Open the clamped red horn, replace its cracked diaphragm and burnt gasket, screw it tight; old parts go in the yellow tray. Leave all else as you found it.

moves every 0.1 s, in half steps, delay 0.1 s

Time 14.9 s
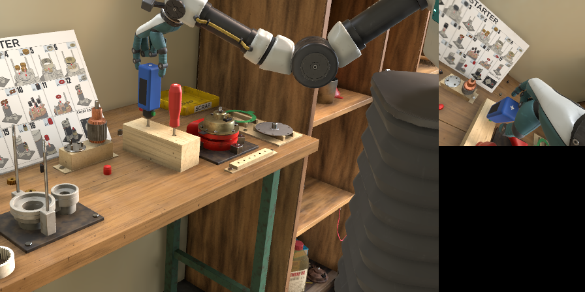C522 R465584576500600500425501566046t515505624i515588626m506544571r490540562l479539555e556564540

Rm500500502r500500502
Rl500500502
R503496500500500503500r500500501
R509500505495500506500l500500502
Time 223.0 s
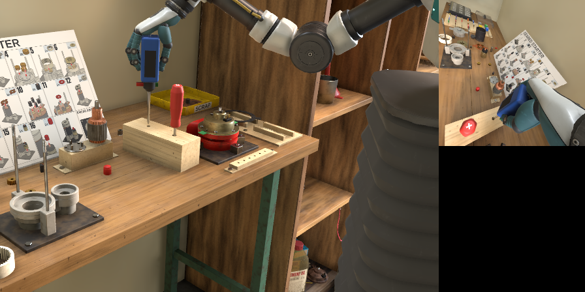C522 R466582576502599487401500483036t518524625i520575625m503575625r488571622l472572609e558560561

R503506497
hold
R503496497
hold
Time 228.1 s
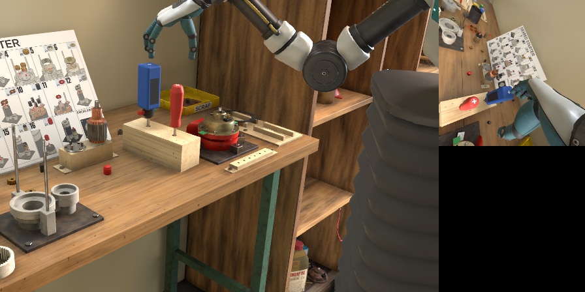C522 R479575581498599517400499490080t515499624i521594625m504594625r488594621l473593608e565569555

hold
hold
hold
hold
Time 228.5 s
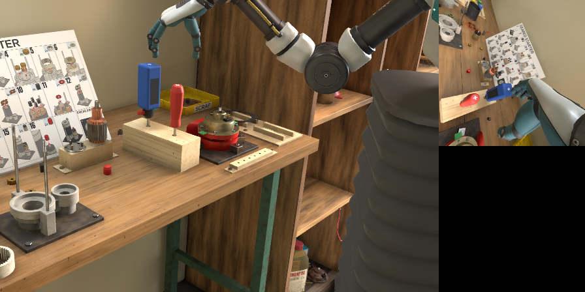C522 R480575581499598518400500492080t515499624i521594625m504594625r488594621l473593608e566570555

Rt500499500i499502500m500494499r500499500
Rt500495500i498505500m500474491r500483498l500496501
Rt500491499i496509499m501459474r501455481l504468500
Rt500490499i495509499m502460458r502448456l507447479
Rm502475460r502465450l505454457
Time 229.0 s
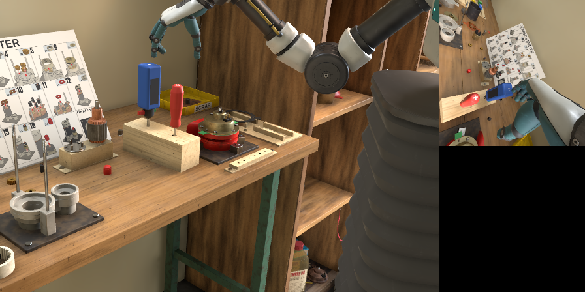C522 R480575581499598518400500491074t515495624i519600625m504569616r488575618l474584610e566570555

Rr501488467l503477455
Rl500497473
Rm500499496r500500498
R504498501500502500500t500505501i500495501r500501496l500501495
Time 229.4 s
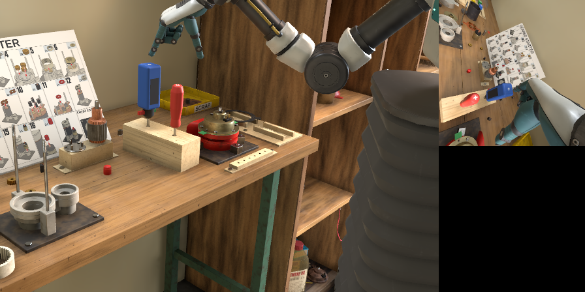C522 R480575581499598518400500491071t515488623i515604624m506544576r490540570l479538565e566570555

R516504512497508500500t500511501i500488501
R530512526496516502500t500514501i500488501
R548522542495524503500t500512498
R561530555493532502500t500511492i500492490
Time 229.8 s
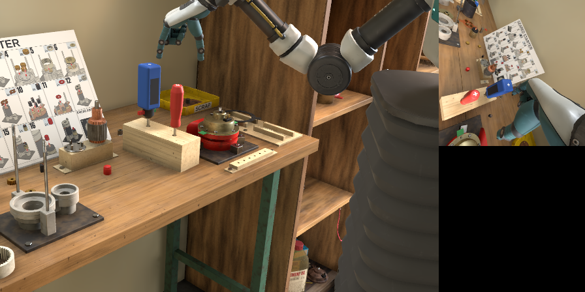C522 R483576584499599516400500498055t515498624i515592626m506544574r490540567l478539560e570572558

R567534561493536502500t501512485i500490486
R568534562493536502500t501510485i501489483
R568534562492536503500t501511489i501491489
R568532562492536503500t501512495i501490495
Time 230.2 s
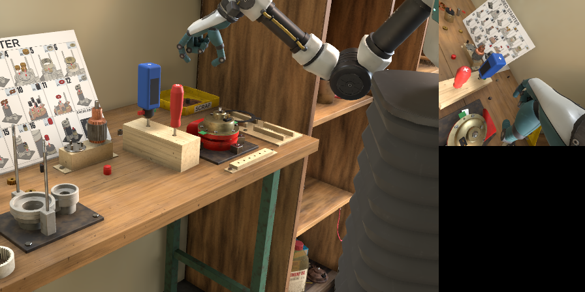C522 R497584597501599510403498523033t516513612i516580613m506544574r490540566l478539560e587576571

R568534562493536502500i501490499
R567534561493536502500t500503499i500495500
R567540563493534502500i501496500
R567548563493530502500i500498500
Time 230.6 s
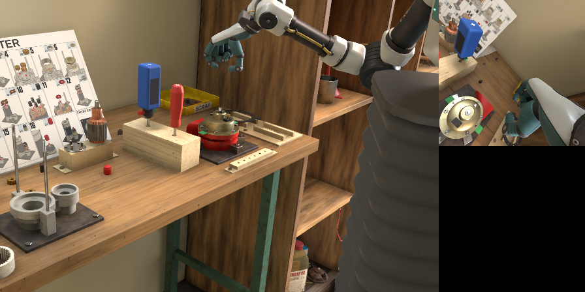C522 R512592611501600504413499549017t517524607i517569608m506544574r490540566l478539560e607573586

R562556562494524500500t500501500
R557564560497516500500t501504500
R552572556499508502500t500501500
R546576551t501503499i501496498m500500499r500500499l501500499
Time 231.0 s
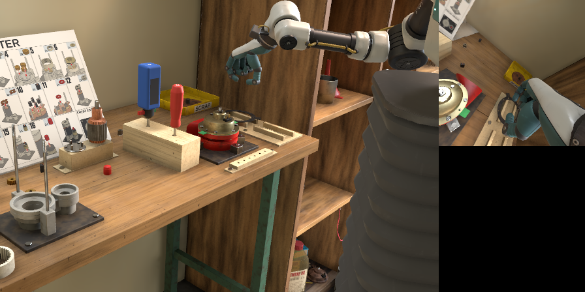C522 R526605625500600500423500564016t517524606i517567608m506544574r490540566l478539560e625562598

R537580540t500502500i500499500m500500501l501500500
R526580528t500503499i500497499m500500499l500500499
R512566513t500501501i500501501m500500501l500500501
R503544503i500501500l500500501
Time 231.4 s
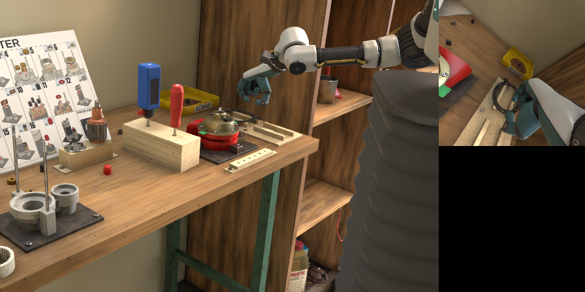C522 R534623635500600499423500564012t517527606i517565607m506543574r490540566l479539559e630563597

R500522497l501500500
R500504497
hold
hold
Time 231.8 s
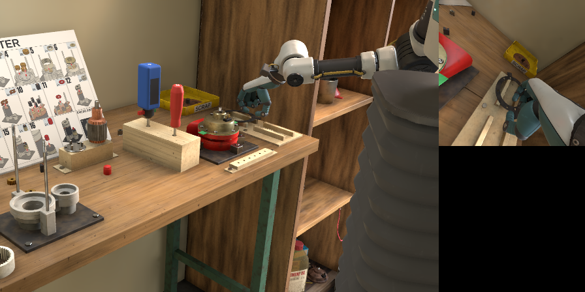C522 R534630635500600500423500564012t517528607i518566607m506543574r490540566l479539559e629567593

Rr500500501
hold
R498496499
R497496500
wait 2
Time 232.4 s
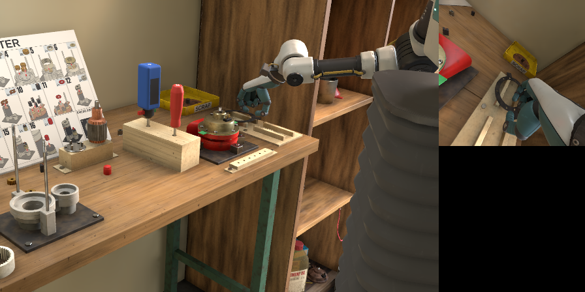C522 R534629636500600500423500564012t517528607i518566607m506543574r490540566l479539559e628567593

R500498497
hold
R498504499
R497516500
R497522500
R497522497
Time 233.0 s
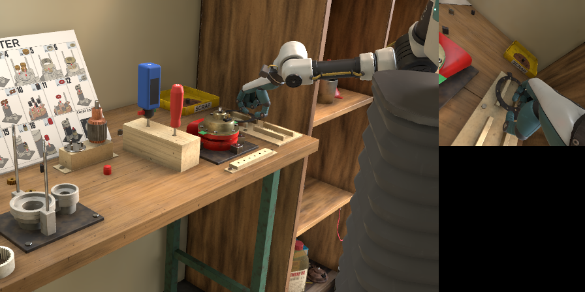C522 R534631636500600500423500564012t517528607i518566607m506543574r490540566l479539559e627568592

R498514496
R500506497
hold
hold
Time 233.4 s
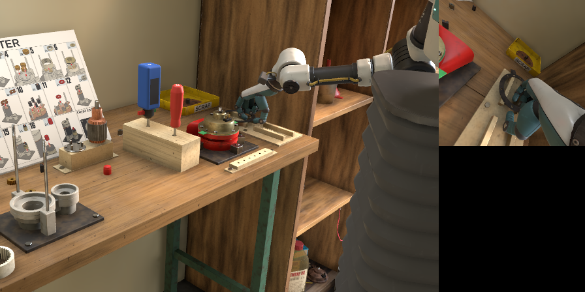C522 R534635636500600500423500564012t517528607i518566607m506543574r490540566l479539559e626571589

hold
Rt500505499i500495500
hold
Rt500505500
Ri500495500
